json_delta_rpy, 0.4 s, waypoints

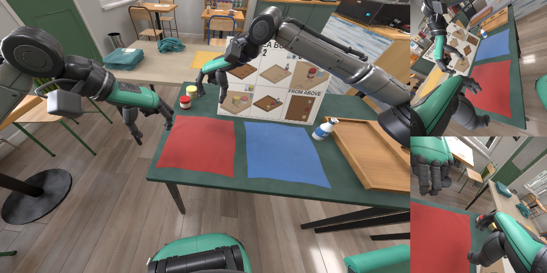R 552 -101 159, 0 0 -100, 67 74 0, 58, tips 15 11 124, 24 83 126, 6 83 125, -10 40 66, -22 40 60. L 435 78 148, 0 1 -100, -36 93 0, 58, tips 15 -11 124, 24 -83 126, 6 -84 125, -10 -40 66, -21 -39 60. Base. Camera 171 -13 421, 62 -12 -77, -15 -99 3

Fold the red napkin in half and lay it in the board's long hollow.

{"right": {"position": {"x": 30.0, "y": 10.8, "z": -48.1}, "rotation": {"roll": 0.3, "pitch": 0.1, "yaw": 19.3}, "thumb": {"thumb_x": 0.1, "thumb_y": -0.1, "thumb_z": 0.0}, "index": {"index_x": 0.1, "index_y": 0.2, "index_z": 0.0}, "ring": {"ring_x": 0.0, "ring_y": 0.0, "ring_z": -0.7}, "little": {"little_x": 0.2, "little_y": 0.0, "little_z": 0.1}}, "left": {"position": {"x": -27.2, "y": -83.2, "z": -44.3}, "rotation": {"roll": -0.2, "pitch": 0.2, "yaw": -28.6}, "thumb": {"thumb_x": 0.1, "thumb_y": 0.1, "thumb_z": 0.0}, "index": {"index_x": 0.1, "index_y": -0.2, "index_z": 0.0}, "middle": {"middle_x": 0.0, "middle_y": -0.2, "middle_z": 0.0}, "ring": {"ring_x": -0.8, "ring_y": 0.0, "ring_z": 0.0}, "little": {"little_x": 0.7, "little_y": 0.0, "little_z": -0.3}}, "base": {"forward": 0.1, "left": 0.1, "turn_left": 0.0}}
